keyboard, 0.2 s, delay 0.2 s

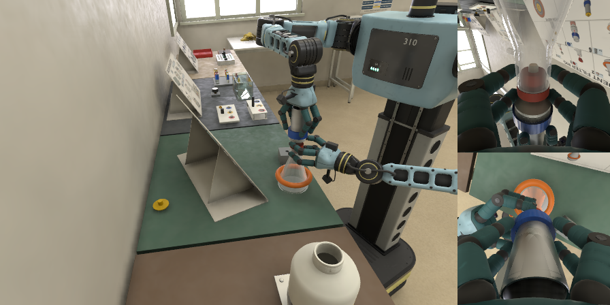R 190 386 715, 0 100 0, -60 0 80, 46, tips 19 -31 130, 19 31 130, -19 32 131, -19 -33 131. L 192 451 712, -75 0 66, -66 -1 -75, 34, tips 18 24 130, 19 -26 131, -19 -27 131, -19 25 131. Base. Camera 613, -3 54 84, 100 6 0

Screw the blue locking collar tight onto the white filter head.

R> q21 z20 thumb 0 0 1 index 0 -1 1 middle 0 -1 0 ring 0 2 1 L> x15 index -1 0 0 middle 0 -1 1 ring -1 0 1
